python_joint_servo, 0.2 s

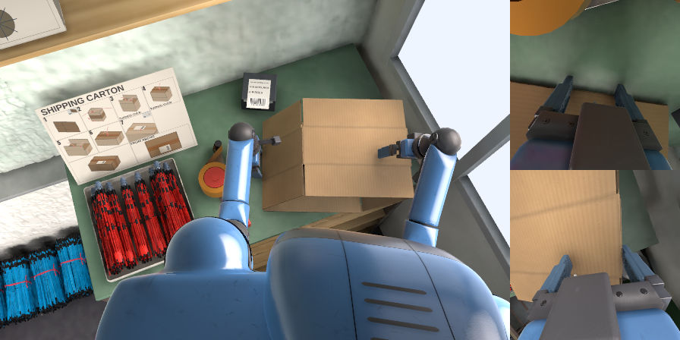R joints 1 25 87 19 -101 -12, 616 -154 171, 18 31 -93, 31 -92 -25, 94. L joints 12 16 75 12 -90 94, 535 260 15, 6 -21 -98, 96 26 0, 80. Torso joints 723. Base. Camera -25 109 1416, 35 10 -93, 27 -96 0
right.servo_j([0.016, 0.442, 1.511, 0.328, -1.759, -0.217])
right.gripper.move(0.094)
left.servo_j([0.201, 0.275, 1.302, 0.214, -1.563, 1.635])
left.gripper.move(0.080)
torso.move(0.723)
base.move(0.000, 0.000, 0.000)

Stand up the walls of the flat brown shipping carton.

right.servo_j([-0.012, 0.407, 1.611, 0.370, -1.765, -0.180])
left.servo_j([0.247, 0.278, 1.264, 0.390, -1.536, 1.576])
